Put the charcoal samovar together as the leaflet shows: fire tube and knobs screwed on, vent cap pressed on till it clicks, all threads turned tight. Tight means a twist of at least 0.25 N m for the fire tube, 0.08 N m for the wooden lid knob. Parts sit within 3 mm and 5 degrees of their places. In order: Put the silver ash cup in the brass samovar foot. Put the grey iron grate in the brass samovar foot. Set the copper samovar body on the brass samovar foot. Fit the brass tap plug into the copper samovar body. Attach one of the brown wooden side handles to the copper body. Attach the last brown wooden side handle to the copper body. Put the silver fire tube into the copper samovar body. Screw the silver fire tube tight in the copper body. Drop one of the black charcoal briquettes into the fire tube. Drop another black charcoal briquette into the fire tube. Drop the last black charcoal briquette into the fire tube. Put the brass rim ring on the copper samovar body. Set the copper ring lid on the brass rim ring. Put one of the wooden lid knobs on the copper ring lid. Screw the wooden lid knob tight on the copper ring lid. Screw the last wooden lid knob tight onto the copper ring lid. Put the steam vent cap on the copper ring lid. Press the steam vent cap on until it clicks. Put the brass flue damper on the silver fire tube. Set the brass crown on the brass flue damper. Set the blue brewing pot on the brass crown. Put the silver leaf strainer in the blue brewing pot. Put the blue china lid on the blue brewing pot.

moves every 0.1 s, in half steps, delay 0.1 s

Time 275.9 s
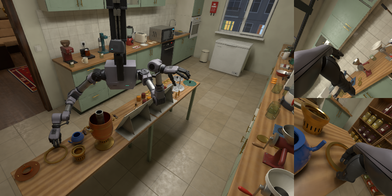C534 R322770472501599486509486401032t515523625i523570625m505570625r489540566l473538560e321722584 L559622488569569478445570546096t515512623i526395624m505394625r484394622l460398603e529684523

R500520500
R500512500t500503500i500499500m500499500
Rt500506500i500495500m500495500
R500506500500498500500
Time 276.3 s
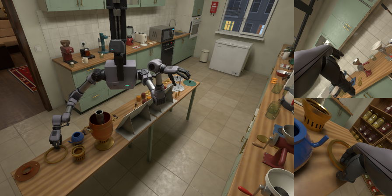C534 R322773472501599487509487401032t516523625i523570625m505570625r489540566l473538560e324725584 L559622488569569478445569546096t515512623i526395624m505394625r484394622l460398603e529684523

Rt499506500i500495500m500495500
R500506500500502500500t500506500i500495500m500495500
R500506500500502500500i500495500m500495500
Rt500506499i500495500m500495500
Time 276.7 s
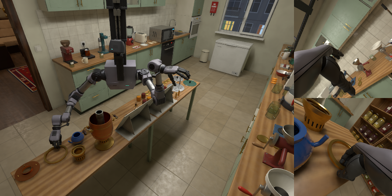C534 R322774472501599487509487401019t515529625i522563625m505563625r489540566l473538560e324725583 L559622488569569478445569546096t515512623i526395624m505394625r484394622l460398603e529684523

Rt500507499i500495500m500495500
Ri500495500m500495500
Rt500499500i499495500m500499500
Rt502516494i499493497m500493496r500500499l500500499
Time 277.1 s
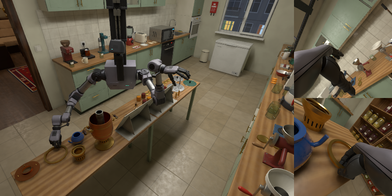C534 R322774472501599487509487401011t515533625i521558626m505559626r489540566l473538560e324725583 L559622488569569478445570546096t515512623i526395624m505394625r484394622l460398603e529684523

Rt504532486i499485493m500486492r500500497l500500497
Rt506543475i498479489m500480488
R500500500t506541477r500500497
R500494500i498478489m500480488r500500497l500500498
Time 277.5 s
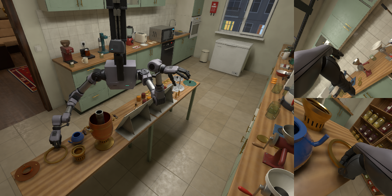C534 R322774472501599487509487401007t514536623i521558625m505558625r489540563l473538557e324725583 L559622488569569478445570546096t515512623i526395624m505394625r484394622l460398603e529684523

R500484500l500500498
R500466500m500479488r500500497l500500498
R500452498r500500497l500500498
R502444488498502500500
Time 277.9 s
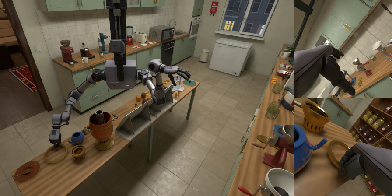C534 R323768472501599487509487401007t514537623i521558625m505559625r489540560l473538555e320721584 L559622488569569478445569546096t515512623i526395624m505394625r484394622l460398603e529684523

R504442474496504499500i498476489r500501497l500501498
R510452451496508499500
R518462432494510497500
R524470419494512497500t507538479i498475488m500477486r500501499l500501498
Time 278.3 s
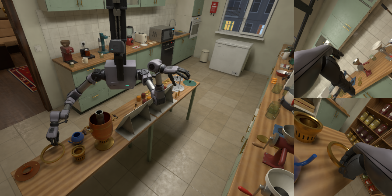C534 R324758465501599485505485401007t514537623i521559626m505559626r488541557l473539553e322722579 L559622488569569478445569546096t515512623i526395624m505394625r484394622l460398603e529684523

R527470415494510499500
R532458432494502499500
R536444456494494499500
R537430486494482499500
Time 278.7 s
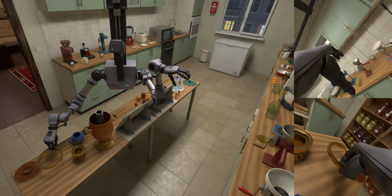C534 R332749448503598482501482402007t514537623i521559626m505559626r488542556l472539551e337729558 L559622488569569478445570546096t515512623i526395624m505394625r484394622l460398603e529684523

R541416509496470499500
R543408520496464499500
R545406524496464497500
R548402527496462497500
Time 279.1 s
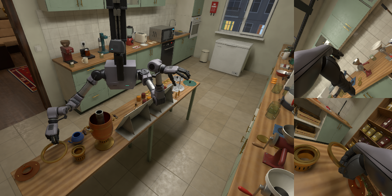C534 R341730452508598481524479405007t514537623i521559626m505559626r488542556l472539551e330722557 L559622488569569478445570546096t515512623i526395624m505394625r484394622l460398603e529684523

R546404526498462498500
R546404526498462498500
R546404526498460498500
R546406526498462498500
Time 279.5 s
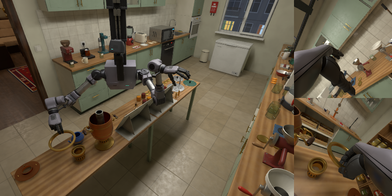C534 R352710457514598483550478416007t515537623i521559626m505559626r488542556l472539551e325712552 L559622488569569478445570546096t515512623i526395624m505394625r484394622l460398603e529684523

R548402527496462497500
R548404527496462497500
R546406526498462498500t507537479r500501500l500501500
R547408524499462496500
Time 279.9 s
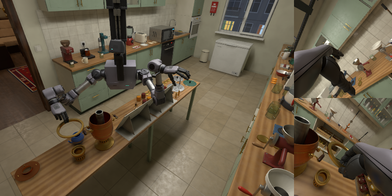C534 R362689464519597486571477434007t515537623i521559626m505559626r488542556l472540551e327704542 L559622488569569478445570546096t515512623i526395624m505394625r484394622l460398603e529684523

R549410525499460496500
R550430529498462498500
R555452534498462498500
R558486540499462496500
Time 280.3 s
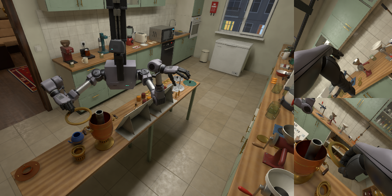C534 R373674470523597491587475457007t515537623i522559626m505559626r488543556l472540551e334698531 L559622488569569478445570546096t515512623i526395624m505394625r484394622l460398603e529684523

R559512545497462495500
R561528549497462493500
R561536547497464493500
R556542542497468493500
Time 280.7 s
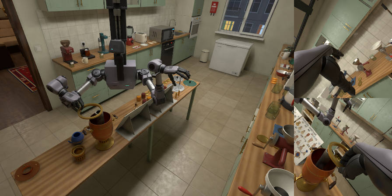C534 R386679480527596495594472483007t515537623i521559626m505559626r488543556l472540551e337703531 L559622488569569478445569546096t515512623i526395624m505394625r484394622l460398603e529684523

R545546534499472496500t507536480i498474487m500476485
R528552523501482496500
R516554511501490496500
R505552505
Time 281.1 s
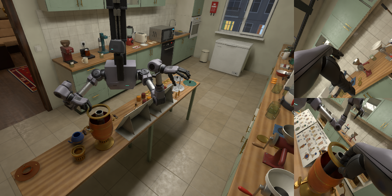C534 R393690486530595499595470497007t516537623i521559626m505558625r488543556l472540551e339711535 L559622488569569478445569546096t515512623i526395624m505394625r484394622l460398603e529684523

R502546502
R500532500
R500520498
R500508498
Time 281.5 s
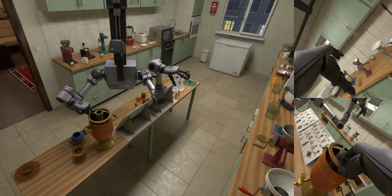C534 R394698486530595499595470498007t516537623i521559626m505558625r488543556l472540551e339715539 L559622488569569478445569546096t515512623i526395624m505394625r484394622l460398603e529684523

hold
hold
Rt504537481
hold
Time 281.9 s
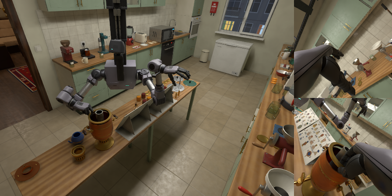C534 R394698486530595499595470497007t516537623i521559626m505558625r488543556l472540551e339715539 L559622488569569478445570546096t515512623i526395624m505394625r484394622l460398603e529684523

hold
R498502502
R497506504498500500500
R497508504
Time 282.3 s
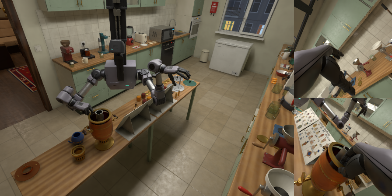C534 R393699487530595498595470497007t515537623i521559626m505558625r488543556l472540551e338716540 L559622488569569478445570546096t515512623i526395624m505394625r484394622l460398603e529684523

R497508504496500499500
R499508504
R499508504
R500508500
